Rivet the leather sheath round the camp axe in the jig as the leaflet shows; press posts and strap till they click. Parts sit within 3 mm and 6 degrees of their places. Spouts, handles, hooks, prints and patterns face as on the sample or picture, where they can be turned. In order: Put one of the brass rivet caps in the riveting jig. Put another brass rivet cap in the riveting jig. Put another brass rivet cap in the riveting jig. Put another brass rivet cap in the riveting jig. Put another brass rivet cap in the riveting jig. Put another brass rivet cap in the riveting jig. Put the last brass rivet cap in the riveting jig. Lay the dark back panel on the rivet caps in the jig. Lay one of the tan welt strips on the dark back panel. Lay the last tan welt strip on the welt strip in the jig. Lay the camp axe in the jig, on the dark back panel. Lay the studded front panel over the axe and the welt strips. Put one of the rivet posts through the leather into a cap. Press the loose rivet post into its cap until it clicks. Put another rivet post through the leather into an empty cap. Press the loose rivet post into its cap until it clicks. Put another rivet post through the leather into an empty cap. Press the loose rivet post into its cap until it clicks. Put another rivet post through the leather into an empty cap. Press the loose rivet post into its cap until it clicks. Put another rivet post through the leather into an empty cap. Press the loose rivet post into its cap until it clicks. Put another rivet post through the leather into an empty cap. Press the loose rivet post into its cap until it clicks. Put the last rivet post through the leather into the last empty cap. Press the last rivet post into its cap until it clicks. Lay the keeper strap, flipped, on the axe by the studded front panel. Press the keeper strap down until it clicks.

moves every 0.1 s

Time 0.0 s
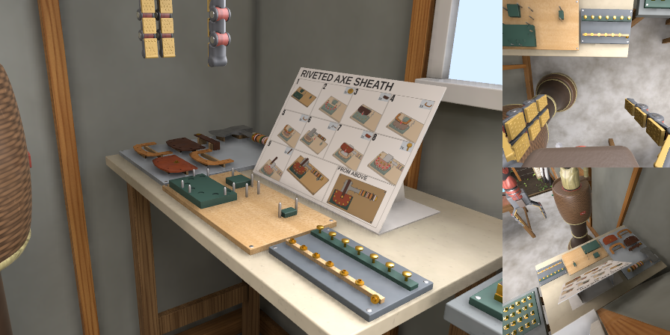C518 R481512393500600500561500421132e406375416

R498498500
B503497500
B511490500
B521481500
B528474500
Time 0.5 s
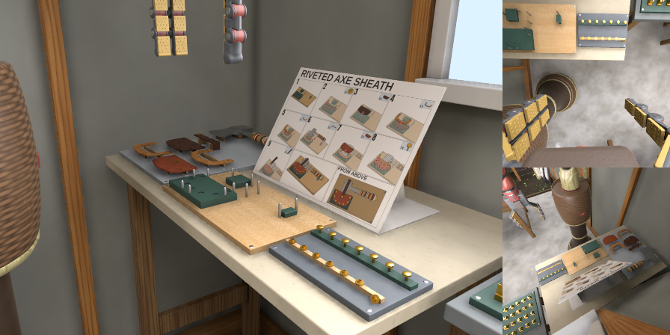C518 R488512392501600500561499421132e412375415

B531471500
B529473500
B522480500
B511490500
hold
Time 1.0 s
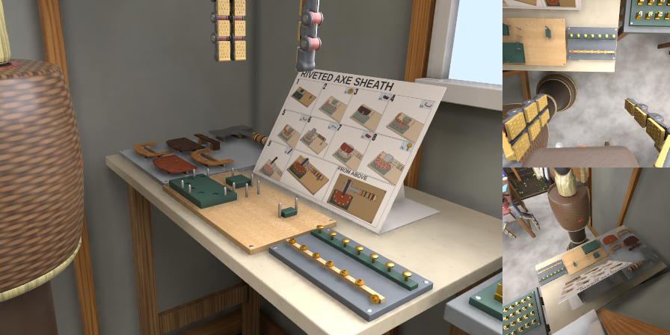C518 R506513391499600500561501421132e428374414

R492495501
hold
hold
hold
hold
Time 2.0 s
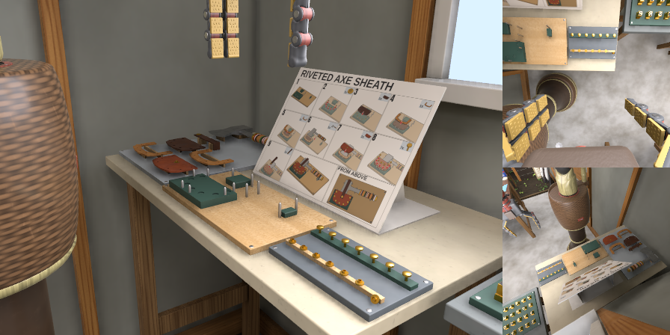C518 R504512391500600500561500421132e428375414

R500507500e503510500
R499514500e502517500
R497520501e502522500
R497524500e505523499
R498522500e505523499
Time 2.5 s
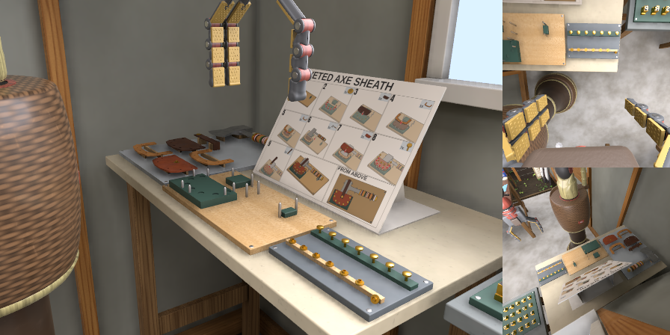C518 R504522391500600500561500421132e429383414

R499519500e503522500
R499518500e502522500
R498519500e502522500
R498518500e502522500
R498519501e502522500
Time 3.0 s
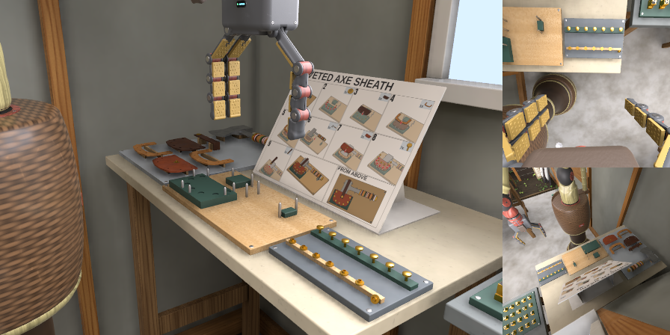C518 R504534391500600500561500421132e429394414

R498519501e503522500
R499518500e502521500
R499518500e502521500
R498516500e501521500
R498511500e499518501
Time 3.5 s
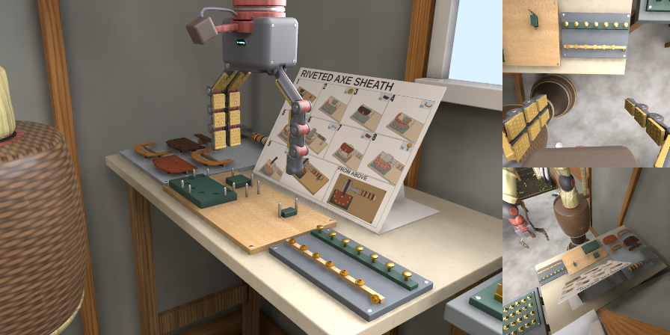C518 R504544391500600500561500421132e429405414

hold
hold
R499498500
hold
hold
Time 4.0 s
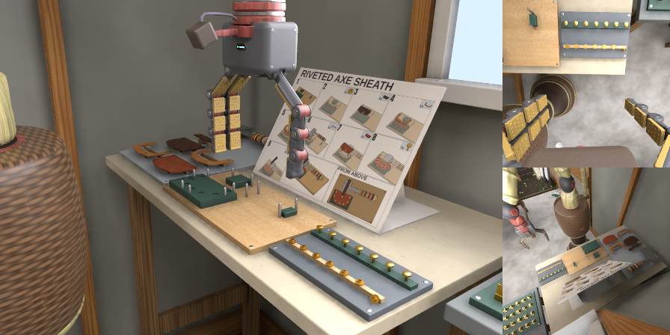C518 R504545391500600500561500421132e429407414

R501503505500498500460
R503507510500496500460
R505510514500490500460
R506511515500484500500
R506512514500481500460
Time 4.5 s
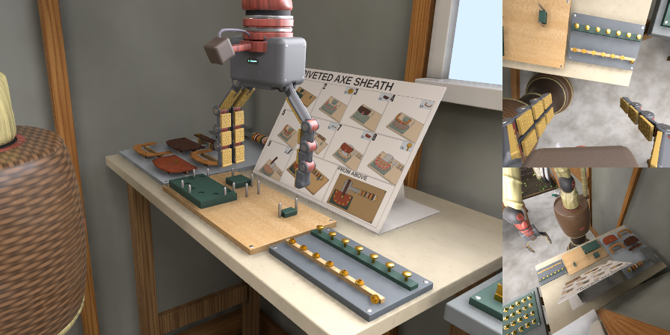C518 R507550397499600500574500433116e433409415

R505511514500480499460
R505511514501481499460
R505511515501481499460
R506511514500481500460
R506511514500481500460
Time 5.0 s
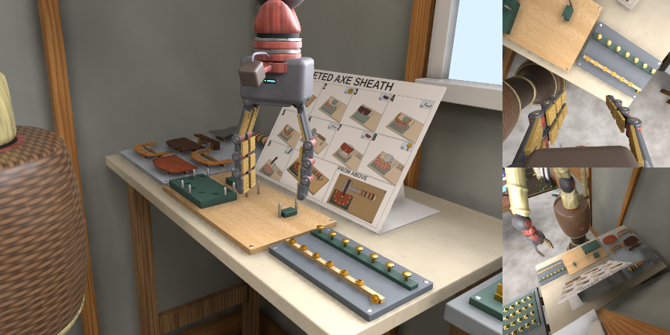C518 R511556404500600500592500461074e438413418

R506511515500481500460
R506511514500481499460
R505511514501481499464
R504511514501481500500
R505511514500481500500
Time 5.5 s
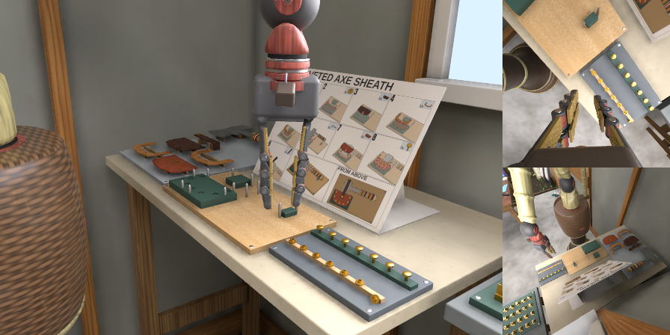C518 R515564412499600500600501499025e444417420

R506512514500480499500
R506513513501480499500
R505513512501481500500
R504514511500481500500
R504515511500481499500
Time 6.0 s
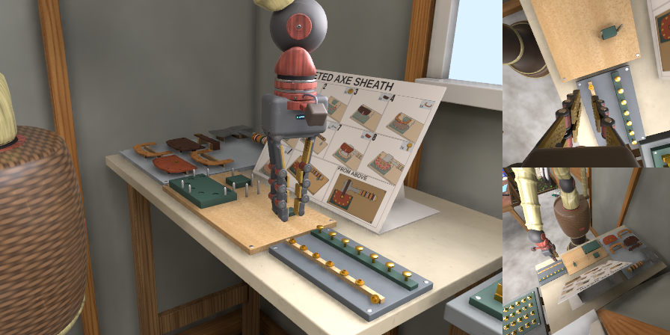C518 R518571418499600500595501532020e451422423

R502516510500481499500
R501517508500482500500
R501515505500487499500
R500513502501493499500
R499507501
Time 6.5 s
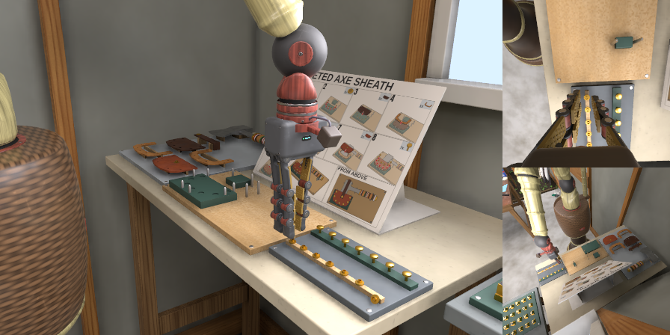C518 R520581422500600500583500556020e456428425

hold
R499498500500500500500
hold
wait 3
R498498500
R497497500
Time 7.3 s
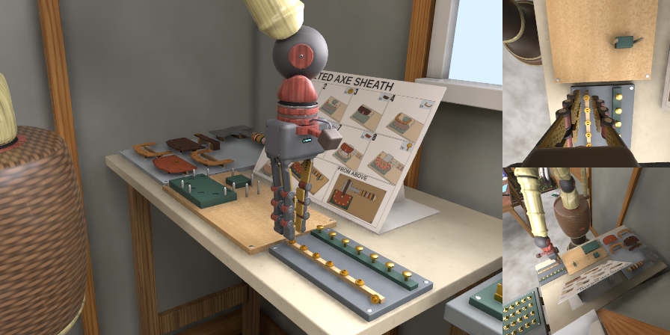C518 R520581422500600500583500556020e457429425

hold
hold
hold
R500505500
R502510500500500499500
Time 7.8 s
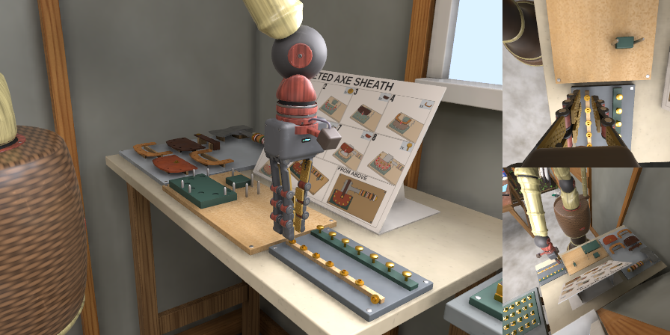C518 R520581422500600500583500556020e457429425

R501511500
R500507500500500499487
R498503500
R498500500
hold
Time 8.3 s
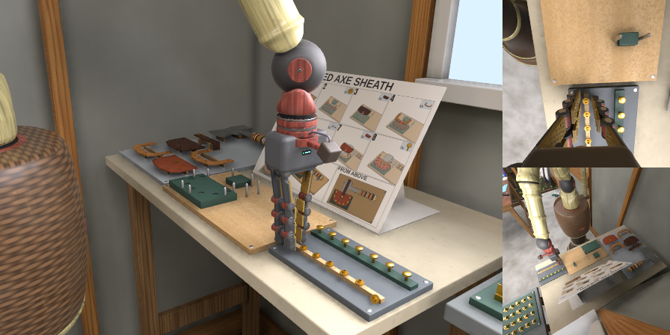C518 R520586421501600500583499556020e459432424

hold
hold
hold
hold
hold
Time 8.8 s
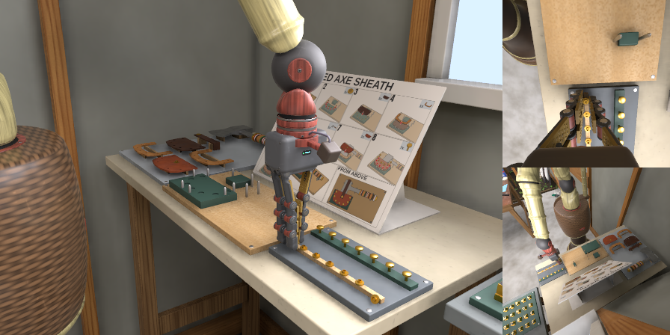C518 R520586421501600500583499556011e459432424

R499492501
R498485502499498500500
R495476506499495500500
R491470512500491500500
R486472520500486500500
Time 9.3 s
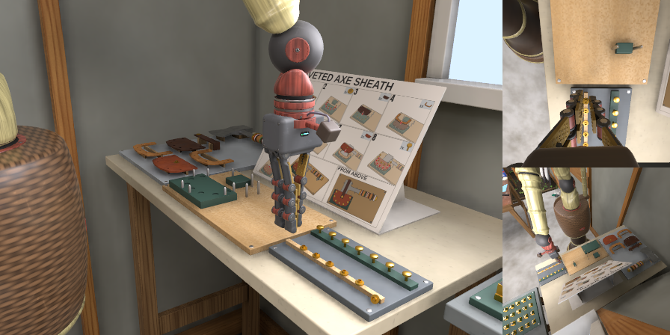C518 R519579423501600500580499560010e454426426

R482478528500483501500
R479487533500482501500
R479493535501481501500
R477498535501481501500
R477499535501481500500
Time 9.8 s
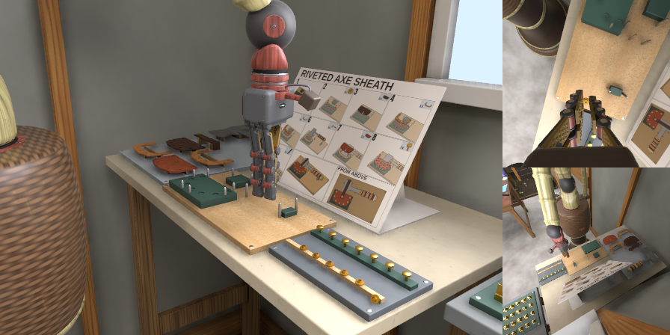C518 R509572441500600499553500585010e445419435

R477498535501482500500
R477497535501482500500
R477498535500482500500
R477499535500481500500
R477499535501481501500
